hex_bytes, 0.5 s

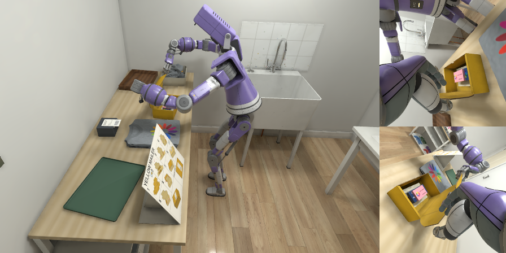R -167 756 1741, -37 92 -12, 7 -10 -99, 36, tips 15 22 125, 21 72 125, 4 72 126, -13 73 122. L -242 777 1362, -29 74 61, -90 0 -43, 35, tips 15 -21 124, 21 -72 126, 4 -72 126, -13 -72 122. Base. Camera 1796, 2 60 80, 100 -3 0

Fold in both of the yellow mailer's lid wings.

7F481F88964767444FA0D800800800800800800800800800800800800800800800800800800A15800800800800800800800800800800800800800800800
